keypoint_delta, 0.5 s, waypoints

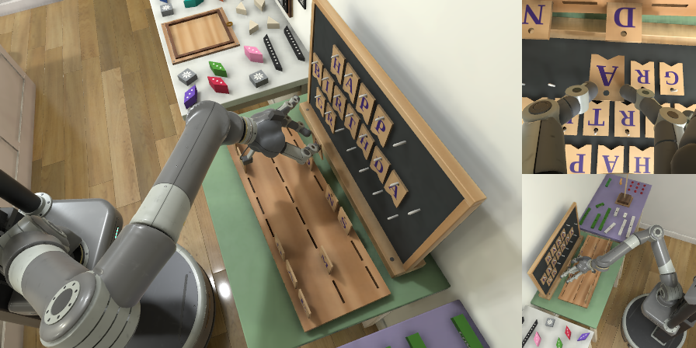R 62 685 522, 77 58 26, -32 0 95, 29, tips 0 -28 176, 30 117 163, 0 25 178, -30 117 164. Base. Camera 851, -7 85 53, 100 8 0

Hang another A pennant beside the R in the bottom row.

R536521528504491506507491498t500501500i500500500m500499500r500504497 B500500500
